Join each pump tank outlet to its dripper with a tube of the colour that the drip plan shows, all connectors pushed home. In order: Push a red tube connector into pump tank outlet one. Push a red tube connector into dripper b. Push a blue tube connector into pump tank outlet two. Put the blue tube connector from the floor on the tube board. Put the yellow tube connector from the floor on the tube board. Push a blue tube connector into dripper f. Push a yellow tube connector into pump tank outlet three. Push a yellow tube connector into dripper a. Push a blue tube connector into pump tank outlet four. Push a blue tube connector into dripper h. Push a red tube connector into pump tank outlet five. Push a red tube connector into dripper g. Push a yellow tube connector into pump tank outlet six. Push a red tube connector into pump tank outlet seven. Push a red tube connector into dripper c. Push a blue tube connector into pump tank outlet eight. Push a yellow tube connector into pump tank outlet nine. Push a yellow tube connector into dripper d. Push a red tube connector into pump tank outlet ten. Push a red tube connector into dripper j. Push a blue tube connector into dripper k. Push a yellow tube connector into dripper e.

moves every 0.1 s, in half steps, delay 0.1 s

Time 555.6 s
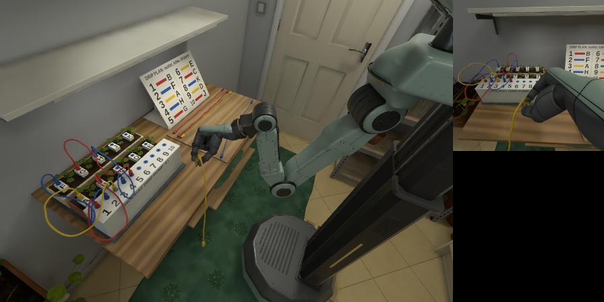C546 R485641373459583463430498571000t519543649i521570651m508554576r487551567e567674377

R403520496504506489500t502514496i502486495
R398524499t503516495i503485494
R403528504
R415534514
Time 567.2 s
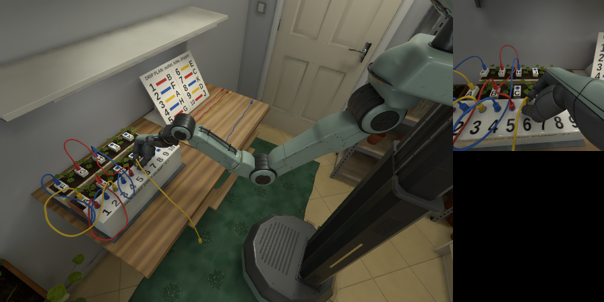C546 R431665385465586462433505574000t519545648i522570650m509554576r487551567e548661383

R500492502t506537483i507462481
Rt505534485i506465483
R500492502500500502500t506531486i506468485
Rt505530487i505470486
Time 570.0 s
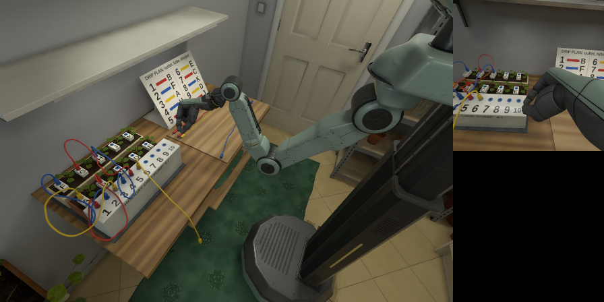C546 R472646421465586463427500568000t520548647i522564649m508552587r487548577e563668404

R567506586502496500500t500497501i499504501m500500503r500500503
R565510587500494498500
R563512587
R562512589500496500500
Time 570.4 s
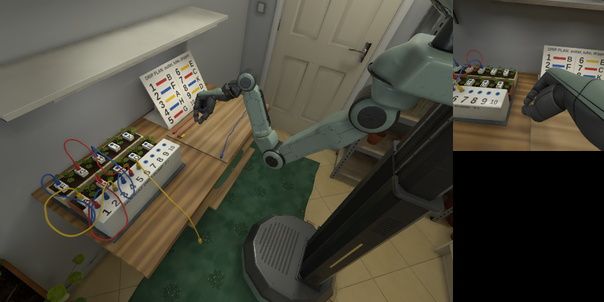C546 R487647440467586462425500566000t520545648i522567650m508552589r487548580e571669414

R562512589502496500500
R560512590502498498500
R558514590504498497500
R556516591507496494500
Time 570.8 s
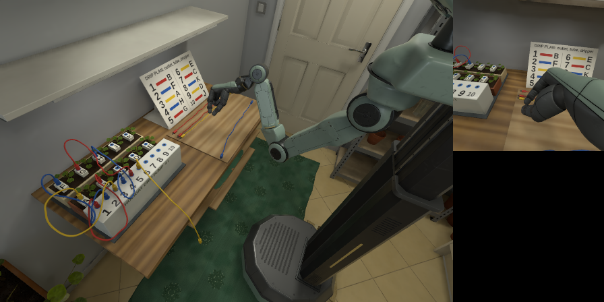C546 R500650461468587462423499564000t520545648i522568650m508552590r487548580e579669423

R554516591509498494500
R550516592511498494500
R547518590512498491500
R544518591516500490500
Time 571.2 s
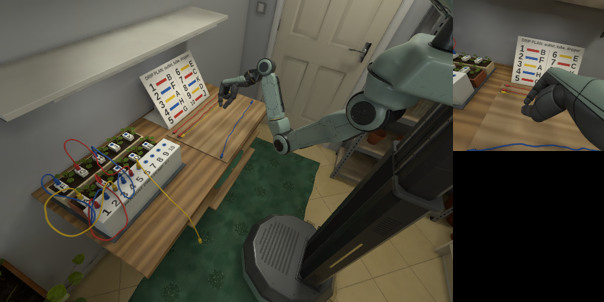C546 R512654481474591468421499562000t520545648i522568650m508552590r487548580e584666432

R542518593520500488500
R540520594522500487500
R536522593524500487500
R532524593525500484500
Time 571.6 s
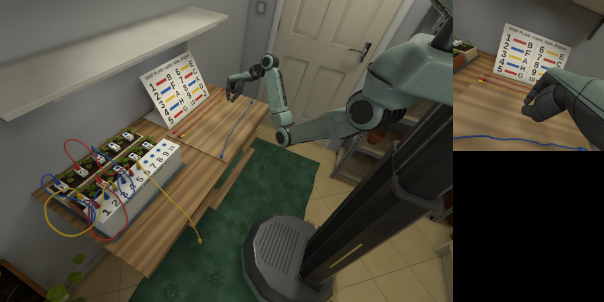C546 R522659503482597482421497561000t520545648i522568650m508552590r487548580e586662439

R530522594529502484500
R528524594531502483500
R528524594531502481500
R526526595531502481500
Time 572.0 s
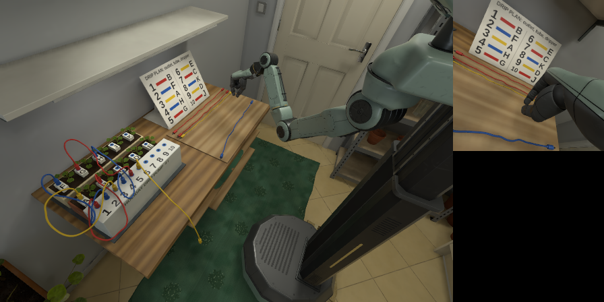C546 R529665525496600503421495560000t520545648i522568650m508552590r487548580e587658444

R526526595533500483500
R528526594533500483500
R526526593531502483500
R526526595531502483500
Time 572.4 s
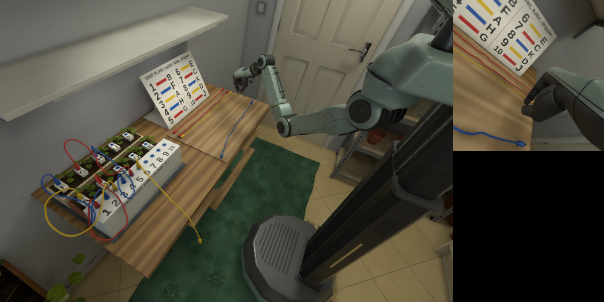C546 R536671547509596525420492559000t520545648i522568650m508552590r487548580e587655447

R526528595533500483500
R524526587531500483500
R513514552520500490500
R501502516
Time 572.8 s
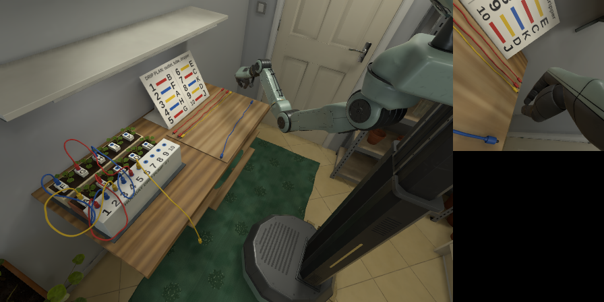C546 R542676566520589542419491558000t520545648i522568650m508552590r487548580e587652451

hold
hold
hold
hold
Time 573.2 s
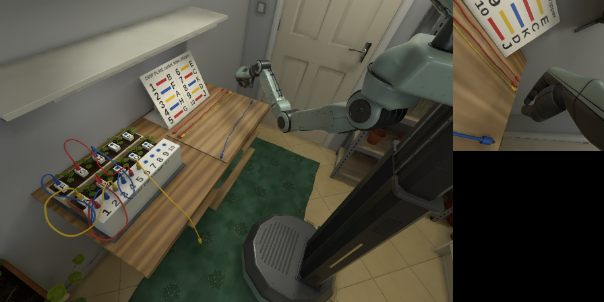C546 R542675566520588543419490557000t520545648i522568650m508552590r487548580e587652450

R500502500
R498502500
hold
hold
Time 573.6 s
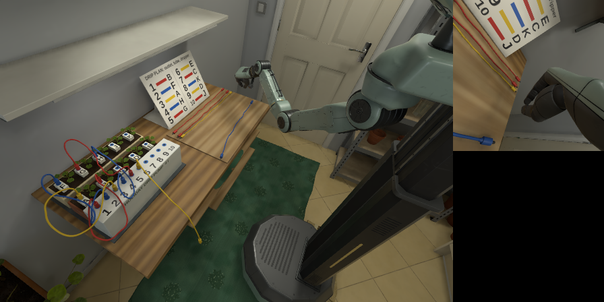C546 R542676566520588544419490557000t520545648i522568650m508552590r487548580e587652450

hold
B503500500
B513500500
B526500500
B538500500
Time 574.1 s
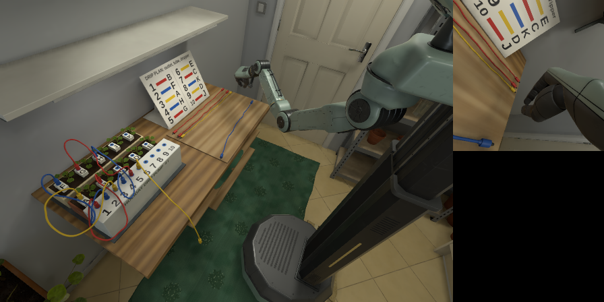C546 R539675567519588544419489557000t520545648i522568650m508552590r487548580e582652453

B546500500
B550500500
B550500500
B546500500
